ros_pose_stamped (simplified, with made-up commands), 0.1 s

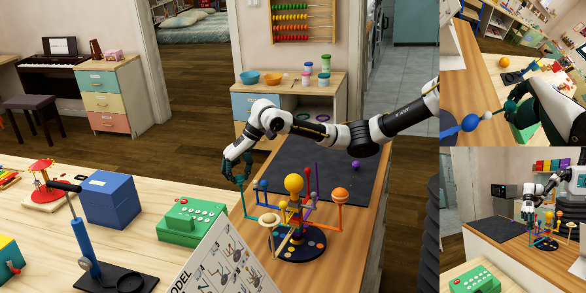R 532 -477 202, 2 2 -100, 100 -2 2, 22, tips 15 27 124, 23 64 125, 5 65 124, -10 43 56, -22 42 51. Base. Camera 779 585 894, -16 -87 -46, -96 25 -13
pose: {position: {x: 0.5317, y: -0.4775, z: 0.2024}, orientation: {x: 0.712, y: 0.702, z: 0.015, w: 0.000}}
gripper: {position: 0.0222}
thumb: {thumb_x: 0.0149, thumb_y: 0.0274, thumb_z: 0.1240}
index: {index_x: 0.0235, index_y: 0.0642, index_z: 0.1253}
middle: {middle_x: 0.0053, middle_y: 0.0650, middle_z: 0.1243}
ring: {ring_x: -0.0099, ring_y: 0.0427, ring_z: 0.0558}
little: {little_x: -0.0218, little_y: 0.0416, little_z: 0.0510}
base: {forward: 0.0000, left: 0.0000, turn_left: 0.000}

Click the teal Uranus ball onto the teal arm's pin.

pose: {position: {x: 0.5283, y: -0.4740, z: 0.2106}, orientation: {x: 0.713, y: 0.701, z: 0.014, w: 0.013}}
gripper: {position: 0.0074}
thumb: {thumb_x: 0.0188, thumb_y: 0.0613, thumb_z: 0.1100}
index: {index_x: 0.0216, index_y: 0.0460, index_z: 0.1187}
middle: {middle_x: 0.0051, middle_y: 0.0508, middle_z: 0.1181}
ring: {ring_x: -0.0100, ring_y: 0.0421, ring_z: 0.0559}
little: {little_x: -0.0212, little_y: 0.0411, little_z: 0.0519}
base: {forward: 0.0000, left: -0.0001, turn_left: 0.000}
